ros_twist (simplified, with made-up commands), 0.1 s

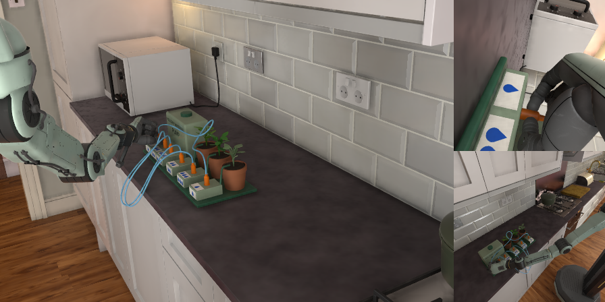R 800 512 57, 88 -25 -39, 33 93 16, 0, tips 20 42 128, 25 69 129, 8 55 75, -14 52 67. Base. Camera -238 -924 711, 64 67 -38, 71 -70 -6

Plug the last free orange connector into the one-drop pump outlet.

twist: {linear: {x: 0.003, y: -0.003, z: 0.010}, angular: {x: 0.01, y: -0.03, z: -0.21}}
gripper: {position: 0.000}
thumb: {thumb_x: 0.000, thumb_y: 0.000, thumb_z: 0.000}
index: {index_x: 0.000, index_y: 0.000, index_z: 0.000}
middle: {middle_x: 0.000, middle_y: 0.000, middle_z: 0.000}
ring: {ring_x: 0.000, ring_y: 0.000, ring_z: 0.000}
cmd_vel: {linear: {x: 0.000, y: 0.000}, angular: {z: 0.00}}
